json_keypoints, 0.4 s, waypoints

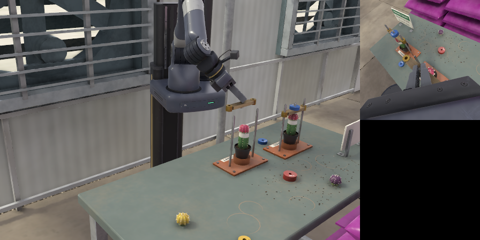R 546 20 242, 21 68 -70, 96 -29 1, 7. Camera 1603 -618 646, -86 34 -38, 36 93 3
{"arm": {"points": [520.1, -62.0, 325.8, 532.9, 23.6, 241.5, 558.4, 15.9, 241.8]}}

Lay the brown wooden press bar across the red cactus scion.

{"arm": {"points": [528.1, -59.2, 324.7, 542.2, 26.0, 240.5, 565.2, 19.1, 240.8]}}
